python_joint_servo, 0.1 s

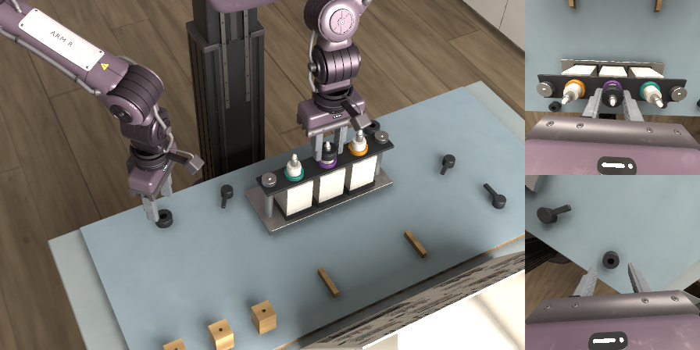R joints 103 80 -127 121 -68 -11 -96, 341 -346 923, 0 0 -100, 70 -71 0, 52. L joints 116 -1 -124 97 -53 22 4, 429 -37 1002, 0 0 -100, -6 -100 0, 34. Torso joints 812. Base. Camera 1178 -545 1933, -60 30 -74, 45 89 -1
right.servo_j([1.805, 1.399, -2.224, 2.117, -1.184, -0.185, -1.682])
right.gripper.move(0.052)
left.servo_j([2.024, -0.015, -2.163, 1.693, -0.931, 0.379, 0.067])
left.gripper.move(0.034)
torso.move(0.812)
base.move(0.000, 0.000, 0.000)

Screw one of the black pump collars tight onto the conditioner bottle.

left.servo_j([2.087, -0.059, -2.238, 1.709, -0.822, 0.420, -0.311])
left.gripper.move(0.022)
